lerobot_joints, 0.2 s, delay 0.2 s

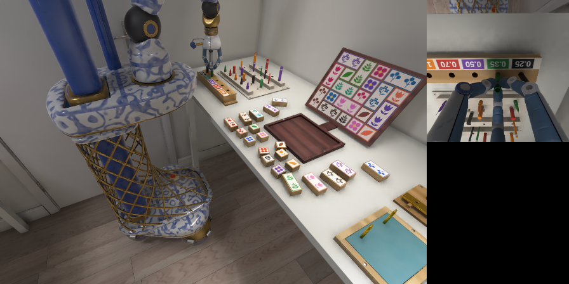R joints -15 27 13 130 -14 24 -21, 367 158 890, 0 0 -100, 49 87 0, 8, tips 0 -12 146, 10 6 145, -11 6 146. Torso joints 578. Base. Camera -57 -796 1312, 31 69 -65, 91 -42 -2
{"j1.pos": -15.3, "j2.pos": 27.0, "j3.pos": 13.2, "j4.pos": 130.0, "j5.pos": -14.1, "j6.pos": 24.2, "j7.pos": -20.7, "grip.pos": 6, "thumb_x.pos": 0.0, "thumb_y.pos": -11.8, "thumb_z.pos": 145.7, "index_x.pos": 10.1, "index_y.pos": 5.5, "index_z.pos": 145.3, "middle_x.pos": -10.9, "middle_y.pos": 6.4, "middle_z.pos": 145.6, "t1.pos": 578.0, "forward.pos": 0.0, "left.pos": 0.0, "turn_left.pos": 0.0}

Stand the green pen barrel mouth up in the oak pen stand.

{"j1.pos": -15.2, "j2.pos": 26.7, "j3.pos": 13.4, "j4.pos": 130.0, "j5.pos": -14.0, "j6.pos": 24.5, "j7.pos": -20.8, "grip.pos": 14, "thumb_x.pos": 0.0, "thumb_y.pos": -20.4, "thumb_z.pos": 146.0, "index_x.pos": 16.7, "index_y.pos": 9.4, "index_z.pos": 145.5, "middle_x.pos": -17.4, "middle_y.pos": 10.4, "middle_z.pos": 145.8, "t1.pos": 578.0, "forward.pos": -0.1, "left.pos": 0.0, "turn_left.pos": 0.0}
